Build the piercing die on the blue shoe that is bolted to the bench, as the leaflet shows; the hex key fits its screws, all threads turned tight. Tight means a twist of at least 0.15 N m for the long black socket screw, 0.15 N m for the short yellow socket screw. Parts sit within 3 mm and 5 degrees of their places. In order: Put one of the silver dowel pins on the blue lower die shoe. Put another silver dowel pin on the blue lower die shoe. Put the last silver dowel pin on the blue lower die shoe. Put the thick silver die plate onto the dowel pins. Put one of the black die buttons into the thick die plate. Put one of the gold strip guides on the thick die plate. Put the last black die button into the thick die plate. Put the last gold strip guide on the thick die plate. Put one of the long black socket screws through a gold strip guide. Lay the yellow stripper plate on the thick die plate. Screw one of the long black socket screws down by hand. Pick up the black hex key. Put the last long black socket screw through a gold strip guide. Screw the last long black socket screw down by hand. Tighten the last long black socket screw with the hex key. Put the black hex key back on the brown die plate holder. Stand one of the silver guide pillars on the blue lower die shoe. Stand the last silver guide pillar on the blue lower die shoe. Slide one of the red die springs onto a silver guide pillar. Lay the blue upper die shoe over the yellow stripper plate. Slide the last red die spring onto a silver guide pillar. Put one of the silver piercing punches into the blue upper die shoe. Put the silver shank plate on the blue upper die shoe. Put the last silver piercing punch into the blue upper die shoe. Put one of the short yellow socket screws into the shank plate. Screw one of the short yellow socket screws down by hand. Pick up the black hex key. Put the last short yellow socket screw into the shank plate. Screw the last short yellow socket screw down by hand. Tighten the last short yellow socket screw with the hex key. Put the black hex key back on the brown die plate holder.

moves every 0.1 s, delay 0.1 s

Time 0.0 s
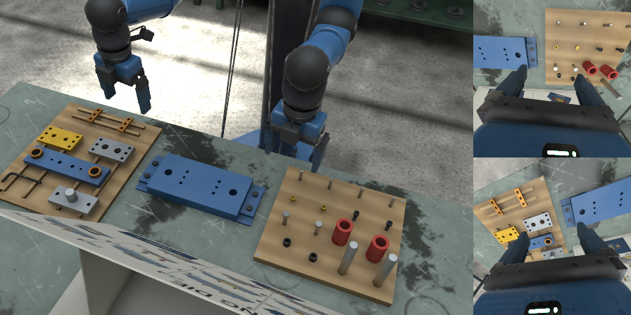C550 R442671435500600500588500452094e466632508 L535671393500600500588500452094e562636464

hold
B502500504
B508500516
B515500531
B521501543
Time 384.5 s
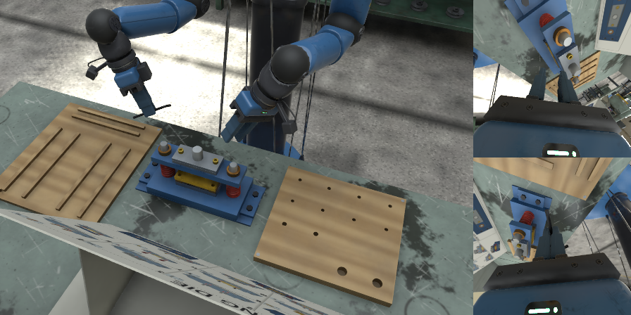C550 R453685442534592481493523597005e474651519 L503680417448585497431455444026e573650485

R532501491500499499500 L508501509517473516500
R534501489 L508501509517473517500
R535501489 L508502508517474516500
R534501489 L507502508521478514500
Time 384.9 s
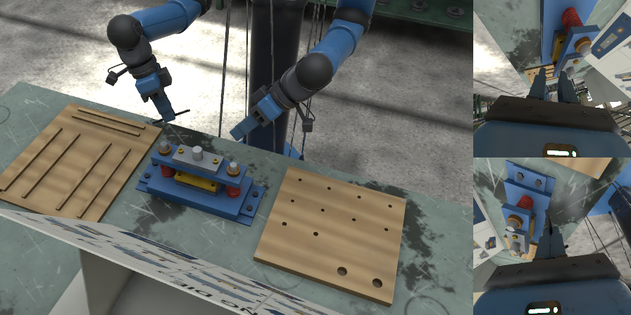C550 R467686437534592481492523597005e475651521 L506681421429570492473462411026e581651498

R534501489 L507501509526482514500
R534502489 L507502509528483514500
R534502489500499499500 L507502509528483514500
R534501489 L507501509528483514500
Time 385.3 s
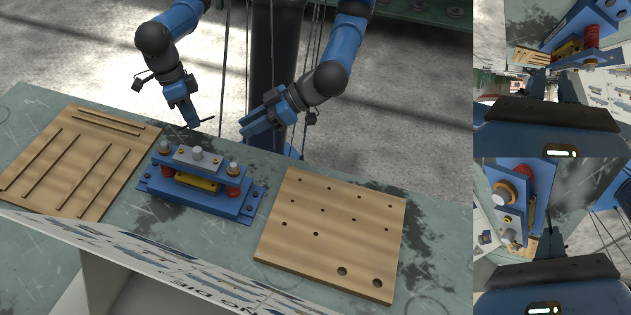C550 R482687433534592481492523597005e475651521 L509681425418557491508497400026e583650506

R533501490 L508501509528483514500
R527501492 L508501508527484513500
R521500494 L507501507526485513500
R513500495 L506501506522487511500
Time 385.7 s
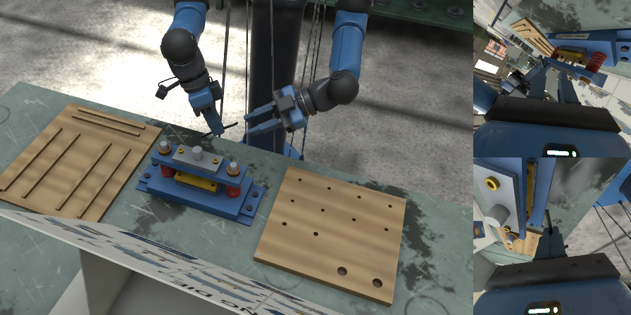C550 R496688428535592482491522597005e475651517 L513682429410542490529542414026e584649512

R507500497 L504500504516490508500
R503500499 L503500503510493505500
R502500500 L502500501506496503500
L501500501
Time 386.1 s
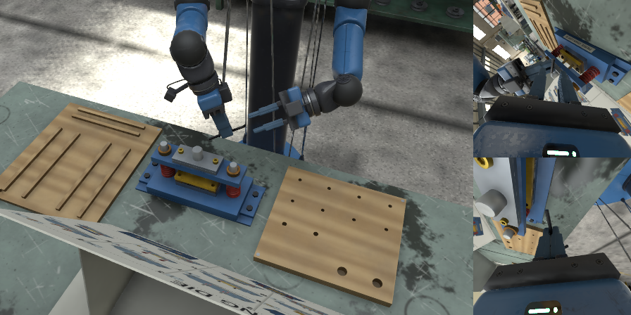C550 R500688427535592482492523597005e475651516 L515682431407533485534566434026e584648517

L500500501501500500500
hold
hold
L500500500
hold
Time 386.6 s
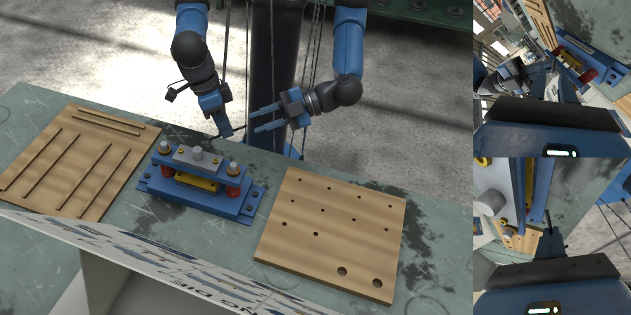C550 R501688427535592482492523597005e475651516 L515682431407532484534569436026e584648517

hold
L494502499
L488504498500499500500
L485505497501499500500
L484505497
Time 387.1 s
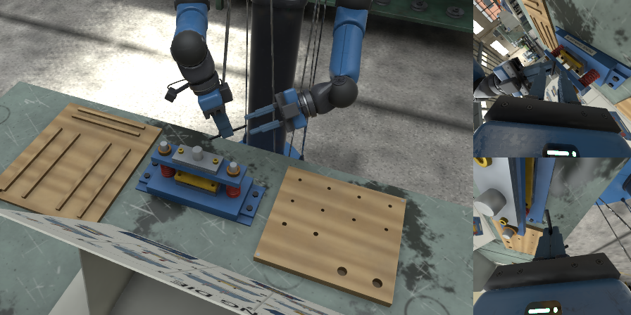C550 R501688427535592482492523597005e475651516 L512684430407532484535569436026e584648516

L486504498
L490503499
L495501499500499499500
hold
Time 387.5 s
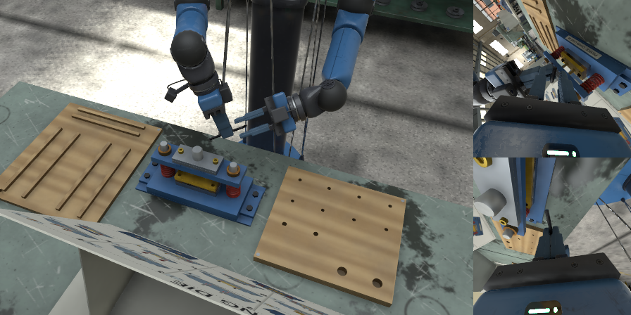C550 R501688427535592482492523597005e475651516 L506686429407533484535569437026e585649513

L500500500500500500500
L500500500501500500474
L500500500
hold
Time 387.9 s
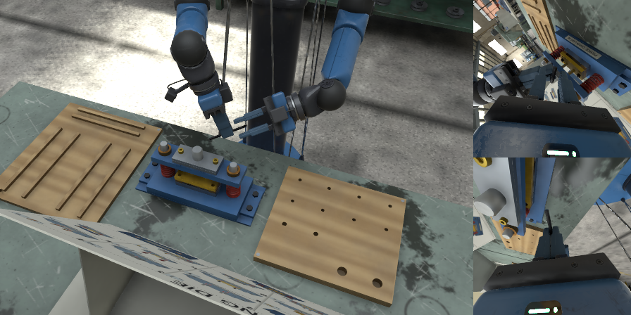C550 R501688427535592482492523597005e475651516 L506685429407533483536569438026e586649513

hold
hold
hold
hold
hold
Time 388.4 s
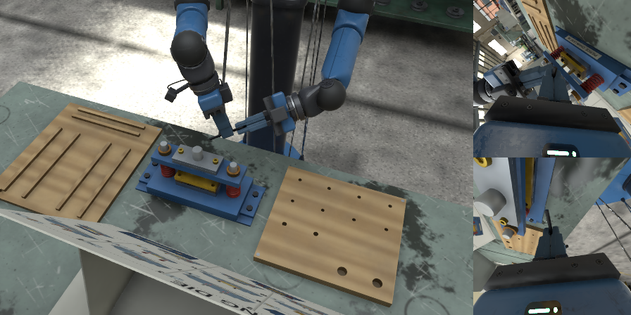C550 R501688427535592482491523597005e475651516 L506685429407533483536569438005e586649513

L499500500
hold
hold
R500499500500500500517
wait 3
R500499501
R500499501
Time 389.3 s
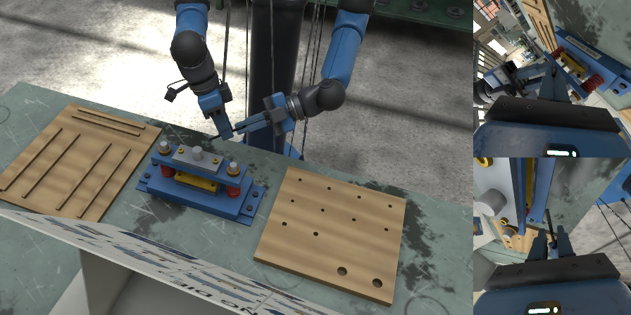C550 R501688427535592482491523597022e475651516 L506686429407534483536569438005e586649513

hold
hold
R499498500
R498493501
R496488502
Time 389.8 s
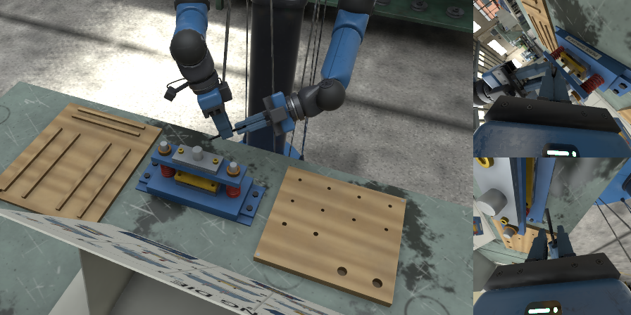C550 R500687427535592482491523597022e475651516 L506686429407533483536569438005e586649513

R495486503
R493486504 L499499500
R487492505 L496497498500500497500
R479499507 L492494496500501492500
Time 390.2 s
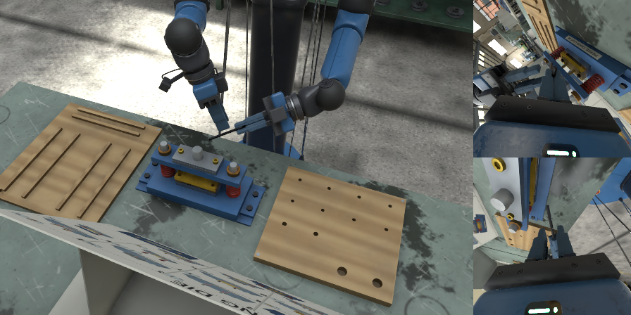C550 R497681429535592481491523597022e475651516 L505685429407534483537569438005e586649513

R469503509 L488492494500502487500
R462504511 L484490493501502484500
R457504513 L483488492501501483500
R454504514 L483488491501501482500
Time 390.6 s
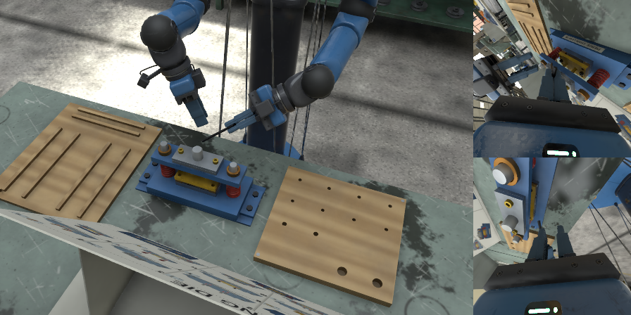C550 R483682433535592482492523597022e475651519 L499682426416553486549561437005e585650507

R454504514 L483488491501501482500
R455505514 L484487491502500483500
R458504512 L487488492504496485500
R462503511 L489490493507491486500
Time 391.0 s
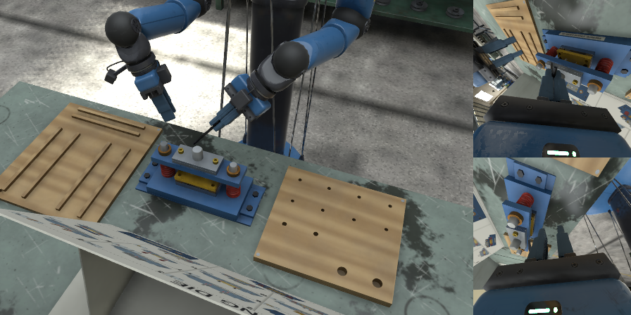C550 R460684440536592481492523597022e475651519 L492675422435575487566546440005e576651491

R472503509 L489491494508490487500
R482502506 L489491494508490487500
R491501503 L490490494508490487500
R497500500 L490490494508490487500
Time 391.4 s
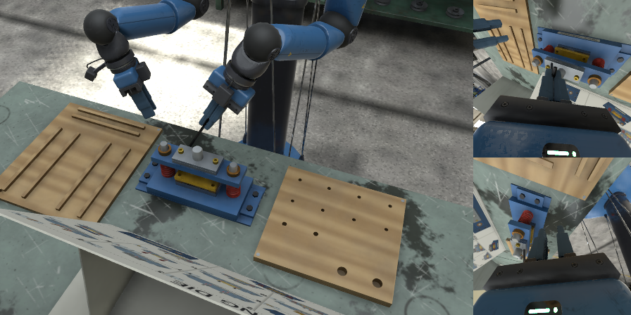C550 R451685442535592482492523597022e474651518 L487672419451587488581539455005e568649483

L490491495508490487500
L490491495508490487500
L491493495507489488500
L490494495506489489500
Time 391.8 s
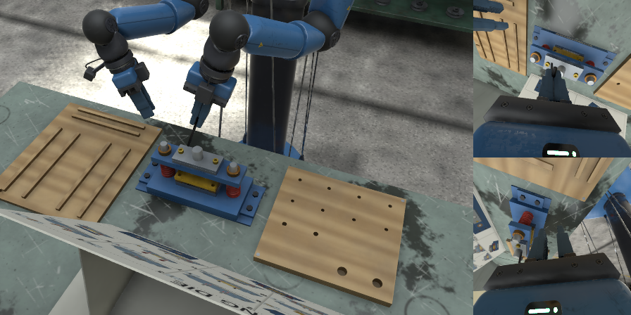C550 R451685442535592482491523597022e474651518 L483668416471596493593526474005e555644472

L489495494505488490500
L488497494504486490500
L488499494503485491500
L488499494503486492500
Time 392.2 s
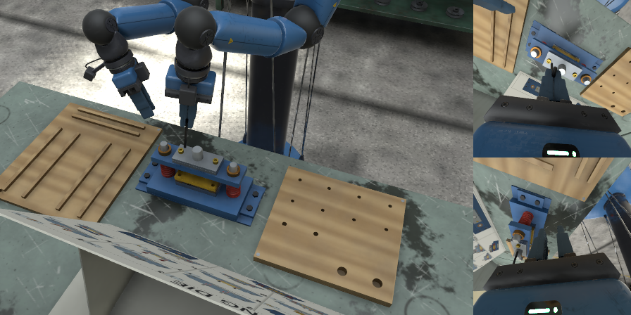C550 R451685442535592482491523597022e474651518 L478667414488599496599512495005e543637465

L490500495503489493500
L493500496502491494500
L496500497501494497500
L498500499500497499500
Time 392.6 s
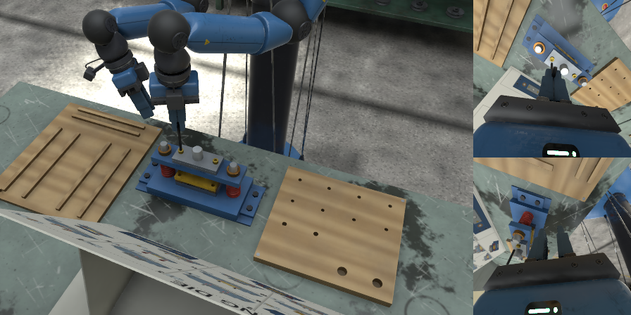C550 R451685442535592482491523597022e474651518 L474667412499600499599501512005e535631460

L499499500500499499500
hold
hold
hold
L500500500
